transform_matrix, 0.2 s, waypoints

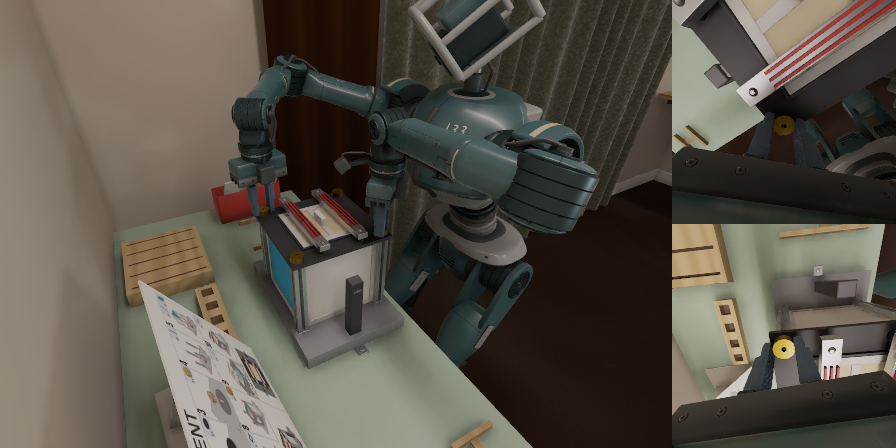R 496 -107 202, 0 -1 -100, -99 -13 0, 26. L 307 83 202, 0 -1 -100, -74 -68 0, 25. Base. Camera 697 615 626, -40 -74 -54, -88 47 0
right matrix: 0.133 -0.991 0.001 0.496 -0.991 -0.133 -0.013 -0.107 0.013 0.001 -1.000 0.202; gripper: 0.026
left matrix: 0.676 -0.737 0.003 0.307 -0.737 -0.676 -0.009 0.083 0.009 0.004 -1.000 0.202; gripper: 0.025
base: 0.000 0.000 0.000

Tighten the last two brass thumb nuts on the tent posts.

right matrix: -0.389 -0.921 0.003 0.496 -0.921 0.389 -0.010 -0.107 0.008 -0.006 -1.000 0.202; gripper: 0.020
left matrix: 0.208 -0.978 0.006 0.307 -0.978 -0.208 -0.007 0.083 0.008 -0.005 -1.000 0.202; gripper: 0.020
